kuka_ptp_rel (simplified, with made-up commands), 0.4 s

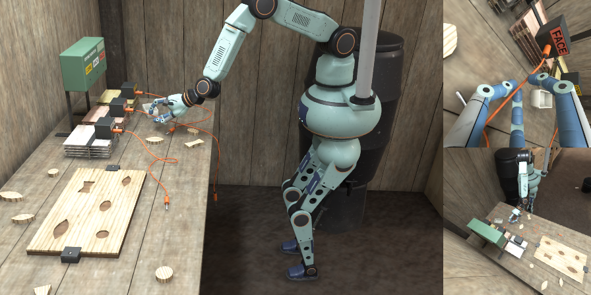R joints -20 56 93 53 -36 32, 686 133 868, 79 -20 -58, 8 -90 42, 16, tips 0 -8 147, 25 14 147, -9 6 147. Torso joints 310. Base. Camera 480 1618 1529, -3 -88 -47, -100 2 3

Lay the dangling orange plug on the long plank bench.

PTP_REL {A1 -0.09, A2 -1.19, A3 2.30, A4 -2.84, A5 -0.38, A6 2.66}
GRIP(14.4)
